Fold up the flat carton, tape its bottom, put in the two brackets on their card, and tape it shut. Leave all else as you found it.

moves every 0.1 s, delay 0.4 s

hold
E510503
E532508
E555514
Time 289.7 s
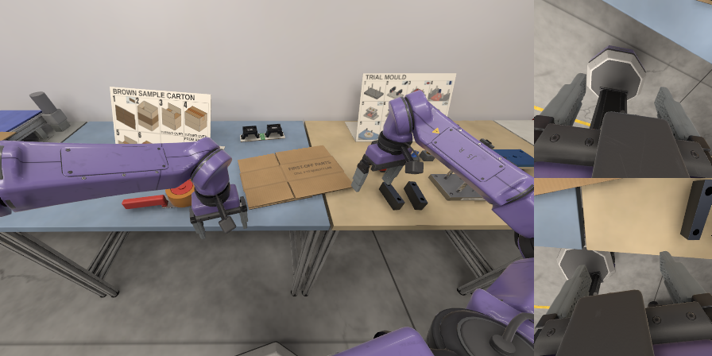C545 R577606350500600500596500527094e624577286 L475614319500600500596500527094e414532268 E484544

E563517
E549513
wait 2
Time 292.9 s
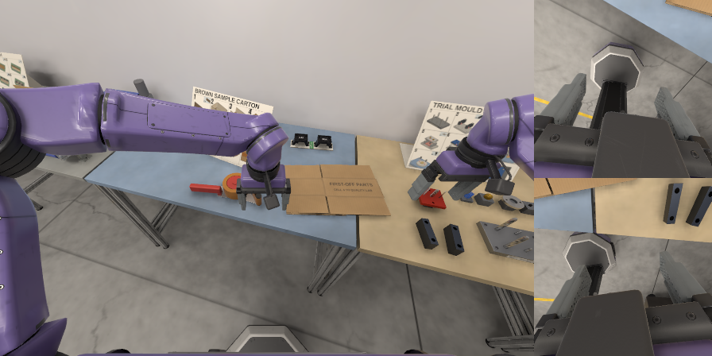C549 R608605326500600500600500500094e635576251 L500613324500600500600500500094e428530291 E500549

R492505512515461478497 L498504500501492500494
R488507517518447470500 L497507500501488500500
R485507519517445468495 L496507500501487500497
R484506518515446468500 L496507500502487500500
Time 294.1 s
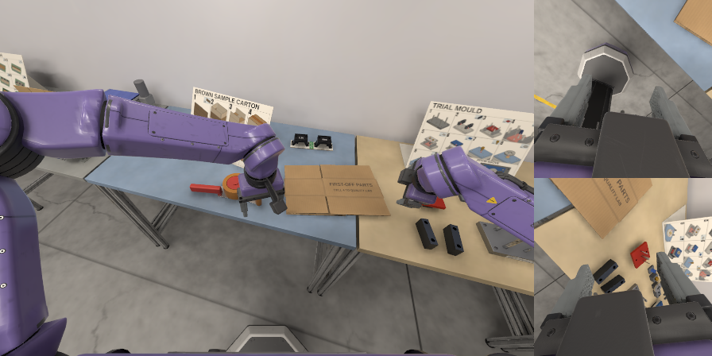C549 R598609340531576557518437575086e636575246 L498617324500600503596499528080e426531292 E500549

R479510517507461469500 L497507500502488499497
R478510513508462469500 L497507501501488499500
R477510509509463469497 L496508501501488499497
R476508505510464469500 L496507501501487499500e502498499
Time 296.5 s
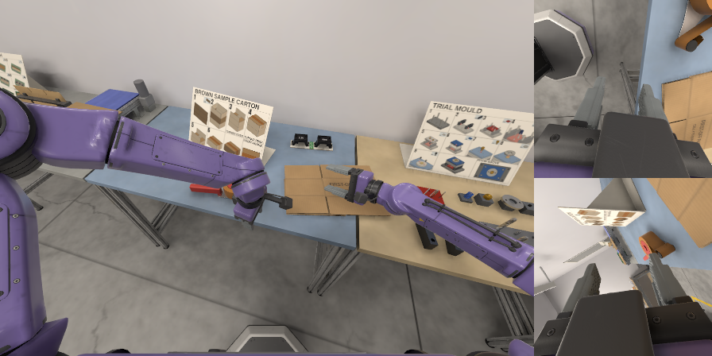C549 R551628363425532558517594471067e630593259 L492633326499599514536487592047e428532292 E500549

R482515507526463469500 L496507501502488498497
R483514507525462469500e473503536 L497507501501488498500
R484514507524461469497e470501537 L497508500501487498497
R485514508523460470500e467498537 L497508500501487498500e504499500
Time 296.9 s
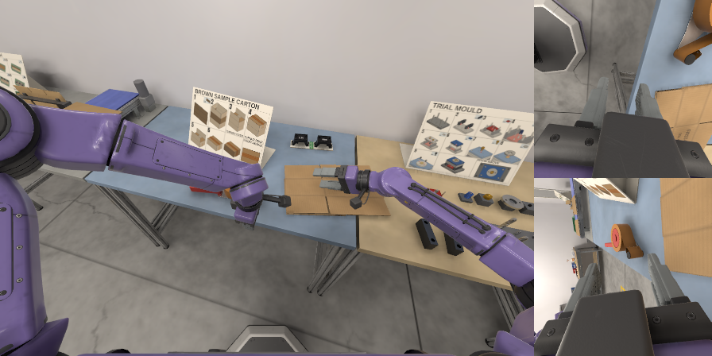C549 R544632365420546539555582517064e623597271 L490635326499599516522485596039e428532293 E500549

R485514509522460470500e465494537 L497508500502488498497
R486514509520459471500e462492536 L497507501502488498500
R486514509518459471497e460489534 L496507501502488498497
R487514509515458471500e455488533 L496507501502488497500
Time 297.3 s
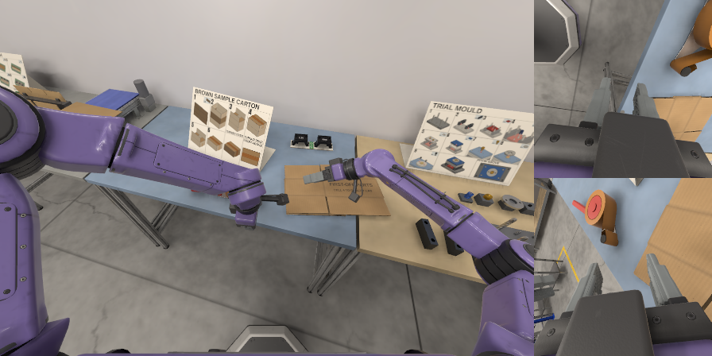C549 R538637368427565519559547566061e613597283 L489638326499599517507483598033e428532293 E500549

R487513509512458470500e450487531 L496507500502488497497
R488512509509459471500e446485529 L497507500502488497500
R489511509506463473500e445486524 L497507500501488498500
R493507507503475481500e459492514 L498505500501492499500
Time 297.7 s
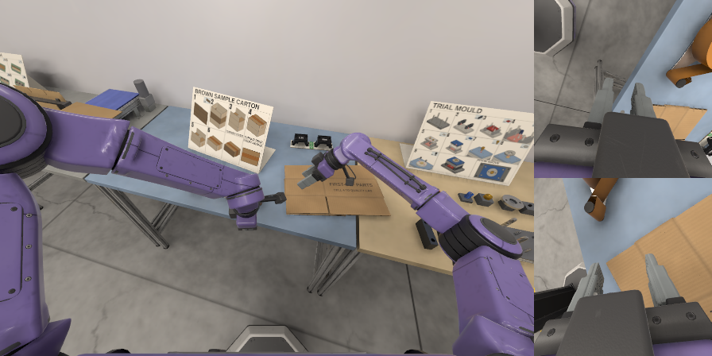C549 R533642371447585505528512595058e599594295 L488641326498598519492481598027e429532293 E500549

R496503503502487489497e477496508
R500501501501496496497
hold
hold
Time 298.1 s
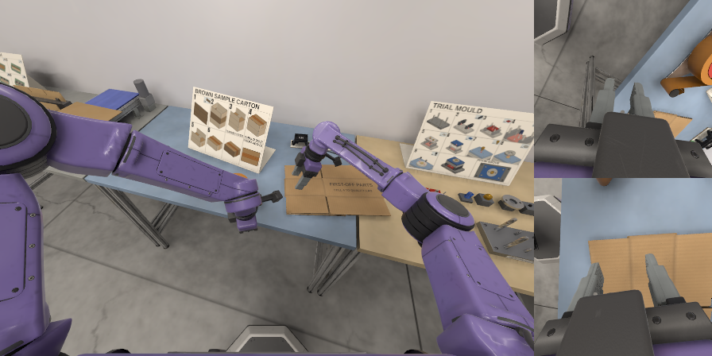C549 R529647375480598496478500598058e582590304 L487643327498598521476479595024e430533294 E500549

hold
hold
R499500500
hold
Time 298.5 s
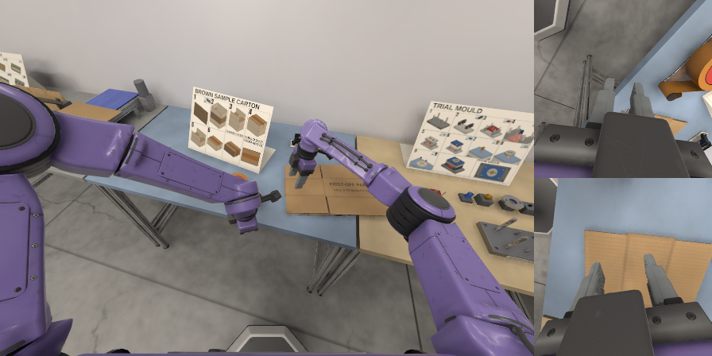C549 R529647375483599496475500597055e580590305 L487643327498598521475479595024e430533294 E500549

hold
Le490508504
Le476523510
Le465538514
